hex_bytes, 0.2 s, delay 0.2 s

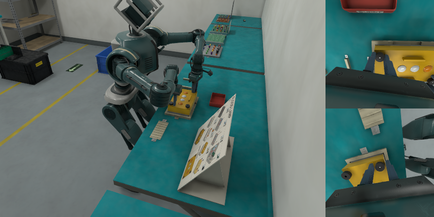R 61 752 1137, 1 100 -1, -93 1 37, 34. L 215 751 1288, -1 100 -1, -51 -1 -86, 24. Base. Camera 826, 1 57 82, 100 -2 0

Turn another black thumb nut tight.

8017FC8047F48092AEB1D8088058018147FB99ECFE800800800
